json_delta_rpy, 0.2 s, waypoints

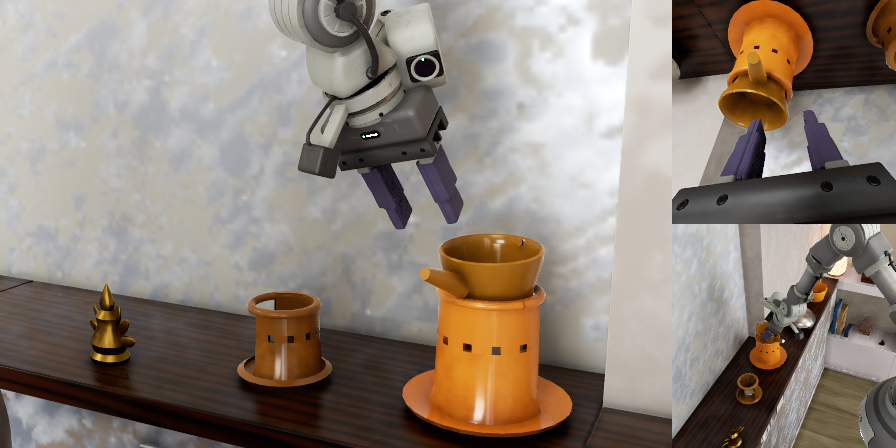R 491 -346 999, 43 -37 -82, 38 90 -21, 44. Camera -305 -379 1152, 97 14 -21, 15 -99 0

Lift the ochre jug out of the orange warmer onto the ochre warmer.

{"arm": {"position": {"x": 11.3, "y": -8.6, "z": -20.0}, "rotation": {"roll": 0.2, "pitch": 0.0, "yaw": 0.1}}}
